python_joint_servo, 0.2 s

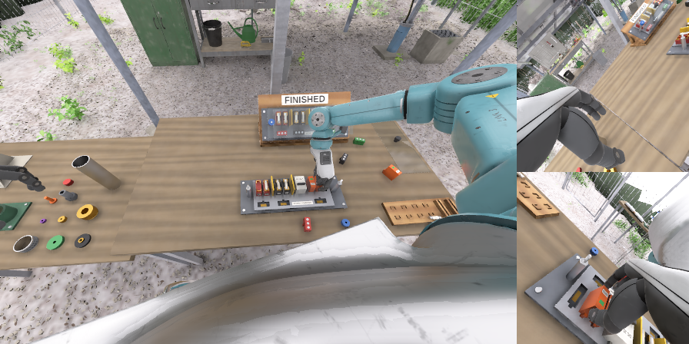R joints 86 51 -118 90 113 -81 -137, 341 -321 51, 2 0 -100, -97 22 -2, 21, tips 15 26 122, 14 78 124, 6 45 63. L joints 62 99 -59 119 100 -50 -11, 388 401 263, 1 0 -100, -87 50 -1, 66, tips 15 -6 124, 21 -88 125, 4 -87 125. Torso joints 385. Base. Head -18 57. Camera 110 -20 588, 52 -17 -84, -31 -95 0
right.servo_j([1.508, 0.896, -2.052, 1.563, 1.979, -1.408, -2.394])
right.gripper.move(0.021)
right.move_thumb(0.015, 0.026, 0.122)
right.move_index(0.014, 0.078, 0.124)
right.move_middle(0.006, 0.045, 0.063)
left.servo_j([1.078, 1.725, -1.022, 2.081, 1.754, -0.877, -0.190])
left.gripper.move(0.066)
left.move_thumb(0.015, -0.006, 0.124)
left.move_index(0.021, -0.088, 0.125)
left.move_middle(0.004, -0.087, 0.125)
torso.move(0.385)
base.move(0.000, 0.000, 0.000)
head.move(-0.313, 0.993)

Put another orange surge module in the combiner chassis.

right.servo_j([1.478, 0.885, -2.059, 1.539, 1.975, -1.392, -2.411])
right.gripper.move(0.006)
right.move_thumb(0.023, 0.075, 0.095)
right.move_index(0.025, 0.017, 0.091)
left.servo_j([1.079, 1.723, -1.018, 2.082, 1.751, -0.882, -0.185])
